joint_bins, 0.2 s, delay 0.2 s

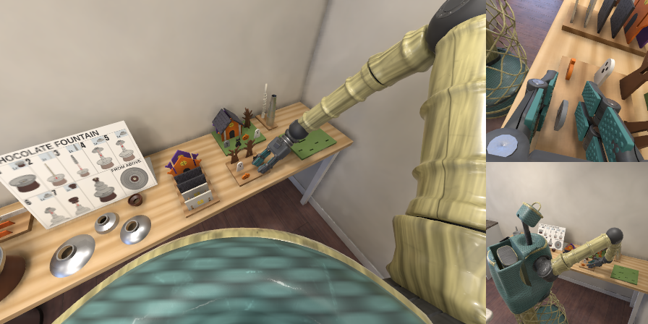R joints 120 23 17 106 23 -49 37, 609 -88 62, -38 70 -60, 88 48 0, 36. Torso joints 673. Base. Head -1 51. Camera 126 -2 696, 62 -1 -78, -2 -100 0

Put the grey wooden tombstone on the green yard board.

128 128 128 128 128 128 128 0 128 128 128 128 128 128
